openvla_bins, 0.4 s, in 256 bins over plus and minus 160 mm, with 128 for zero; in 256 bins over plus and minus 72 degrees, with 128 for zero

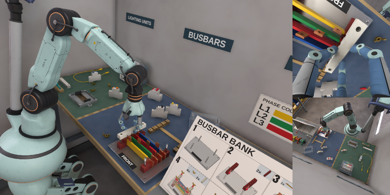R -61 137 882, -9 88 47, -68 -40 62, 32, tips 0 -16 149, 23 16 147, -23 16 146. Base. Camera 654, 9 -86 -50

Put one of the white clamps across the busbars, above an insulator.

126 140 135 128 128 128 32 128 128 128 128 128 128 128 128 128 128 128 128
